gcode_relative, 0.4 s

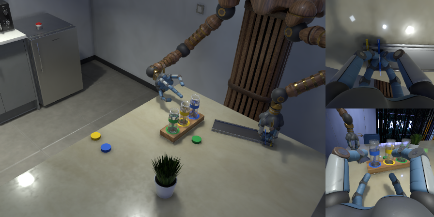R 645 -174 129, 28 96 0, 68 -20 -70, 97, tips 0 -58 179, 59 0 179, 0 58 179, -59 -1 179. L 506 381 22, 0 0 -100, 93 -37 0, 7, tips 0 13 177, 14 -2 177, 1 -13 178, -13 2 176. Base. Camera 1910 758 1123, -63 -51 -58, -66 75 6

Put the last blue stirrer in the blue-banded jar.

T1 G91 G1 X0.0 Y0.3 Z0.0 A0.0 B0.0 C0.0 S97.7
T2 G91 G1 X9.9 Y-2.4 Z21.6 A0.0 B-1.6 C-1.0 S0.0
T2 M100 (index) 0.1 1.5 -0.9
T2 M100 (middle) -1.2 -0.3 -0.3
T2 M100 (ring) -1.1 -2.2 0.7
